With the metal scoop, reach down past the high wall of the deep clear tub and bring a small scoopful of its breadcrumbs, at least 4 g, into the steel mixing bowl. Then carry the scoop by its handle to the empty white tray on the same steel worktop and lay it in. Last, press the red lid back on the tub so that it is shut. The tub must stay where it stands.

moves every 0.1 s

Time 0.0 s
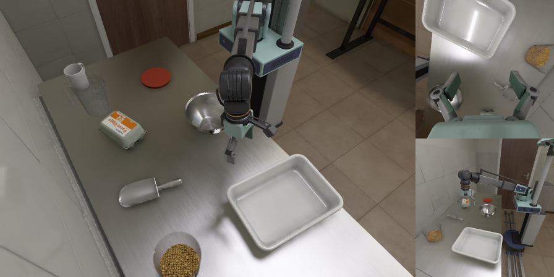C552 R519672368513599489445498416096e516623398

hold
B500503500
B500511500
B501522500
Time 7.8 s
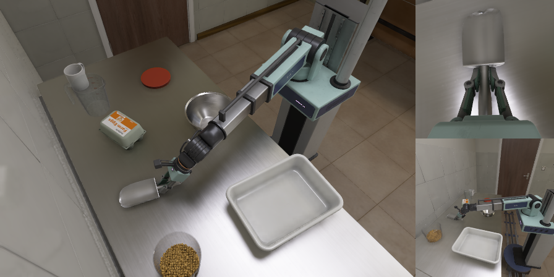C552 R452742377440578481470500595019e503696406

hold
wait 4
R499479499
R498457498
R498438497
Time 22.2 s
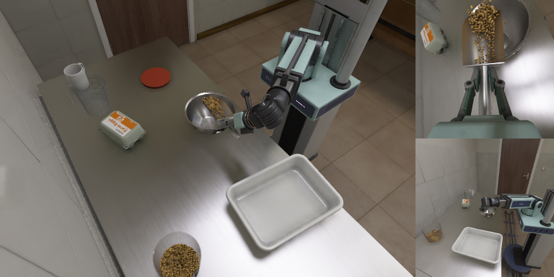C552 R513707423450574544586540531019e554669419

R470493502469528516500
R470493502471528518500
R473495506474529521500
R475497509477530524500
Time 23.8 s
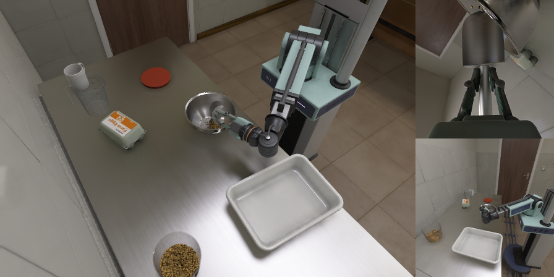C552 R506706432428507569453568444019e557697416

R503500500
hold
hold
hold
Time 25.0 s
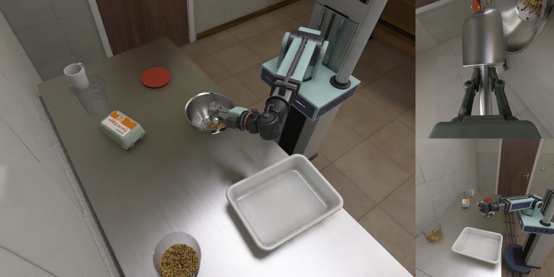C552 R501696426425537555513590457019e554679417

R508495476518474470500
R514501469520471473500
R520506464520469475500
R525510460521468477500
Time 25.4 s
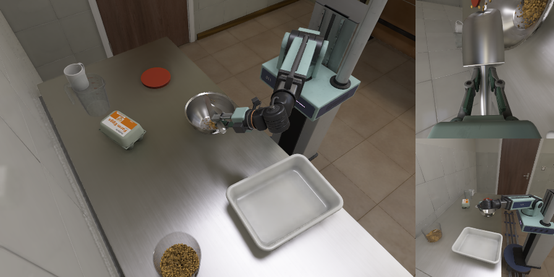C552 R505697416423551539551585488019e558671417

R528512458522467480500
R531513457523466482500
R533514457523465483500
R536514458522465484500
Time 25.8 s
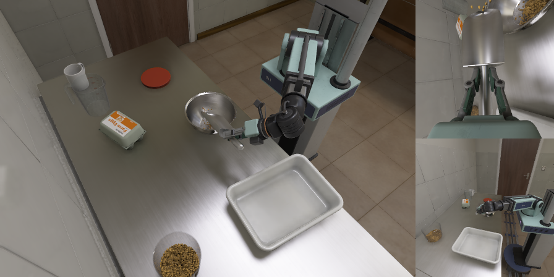C552 R515701401423560523564570531019e566670412

R538513458522464486500
R540513459522463487500
R541512460521463489500
R543512462521462490500
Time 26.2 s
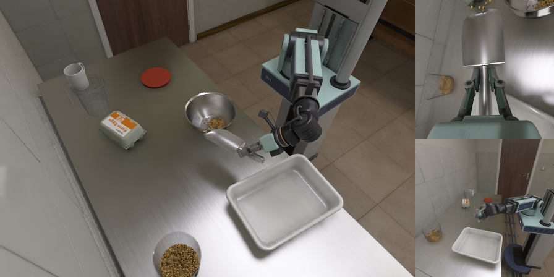C552 R528705387427568507551548571019e574670408

R545511463521462491500
R547511465520461492500
R548510466519461493500
R549510468518461495500
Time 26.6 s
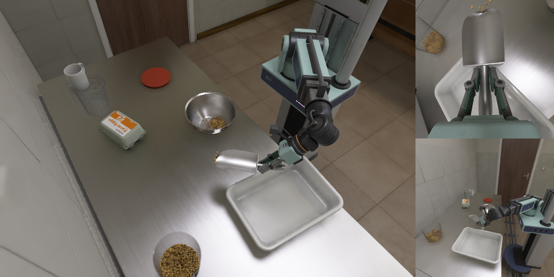C552 R544709375434575492517525595019e584670405

R550509469517462496500
R549510472516463497500
R548513474515464498500
R543522477513467500500
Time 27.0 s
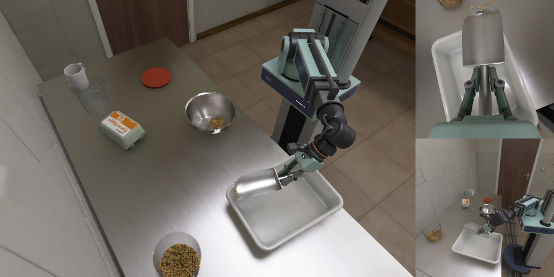C552 R560713366443579480476507597019e593670402

R536533480510472501500
R523545487506481503500
R511552493502490503500
R503551498500496503500
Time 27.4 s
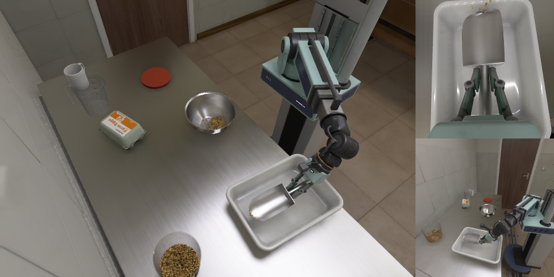C552 R567727361445579473456500590019e598681401

R500545500499499502500
R500535500499500502500
R500527500498500502500
R500517500
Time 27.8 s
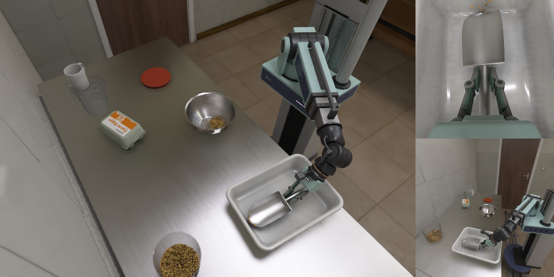C552 R567739361443577472455500590019e599692402

hold
R500502501500500500500
hold
R500500500
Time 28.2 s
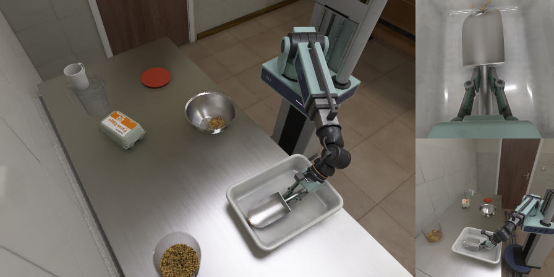C552 R567741361443577472455500589019e599694402

hold
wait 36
R500500500500500500536
hold
hold
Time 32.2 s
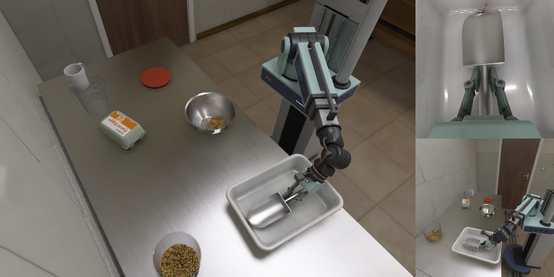C552 R567741361443577472455500589027e599694402

hold
hold
hold
hold
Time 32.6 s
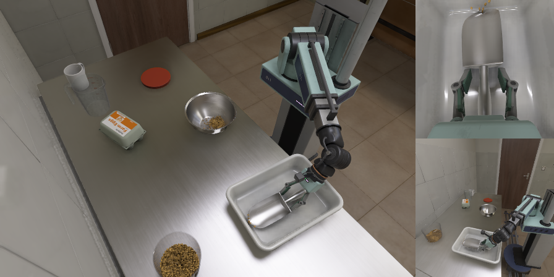C552 R567741361443577472455500589055e599694402

hold
R501479499
R502457499
R503439500
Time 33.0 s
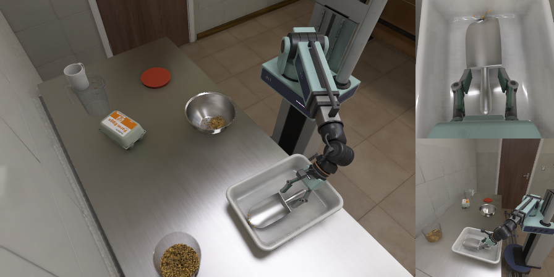C552 R567733361443577472455500589055e599690402

R501436502499502499500
R489440504495510496500
R474449507491519491500
R454467509486531485500
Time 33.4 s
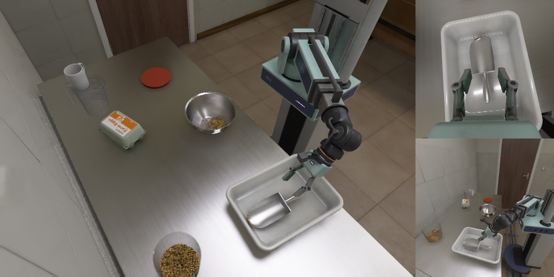C552 R563714362445579474467508594055e597673402

R440487511482541481500
R431501513479547480500
R429507515479549480500
R429508518479550481500
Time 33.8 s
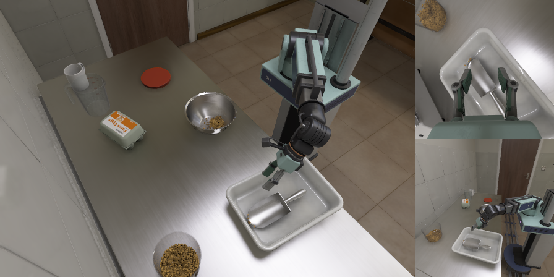C552 R541713367452586482522532592055e577668401

R430507520479550482500
R431507523479551483500
R431506525480551483500
R432505528480551484500
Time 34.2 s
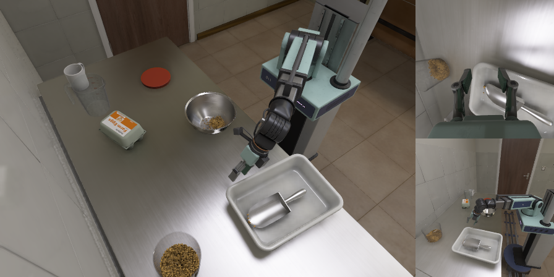C552 R518716375461591486574540554055e554667405

R433505530481552484500
R434505533481552485500
R435505536481552485500
R435505539481552485500
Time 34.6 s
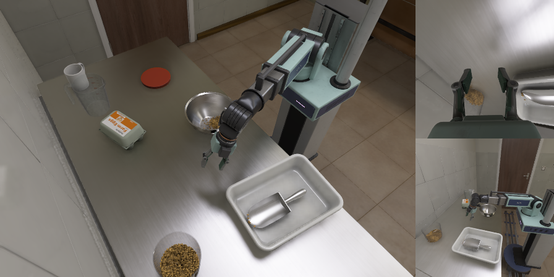C552 R496717386469594486595530493055e531667413

R437505541482552485500
R438505543482552485500
R439505546482552485500
R441505549482553485500
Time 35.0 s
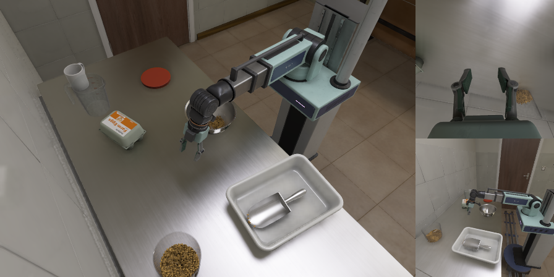C552 R476719401476595481576507436055e510668426

R442504552483553485500
R444505554483553484500
R445505556483552484500
R447505559483552484500
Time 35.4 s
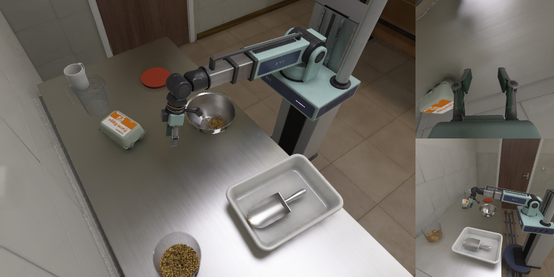C552 R458721419481595475525480405055e492669444

R448505562483552485500
R451505564483552485500
R453505566482552484500
R456505568482551484500
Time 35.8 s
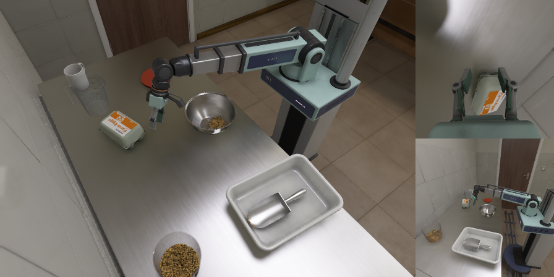C552 R442722441480592467464462415055e478672465

R458505570482550484500
R461505572482549484500
R464505573481549484500
R467504574481548483500
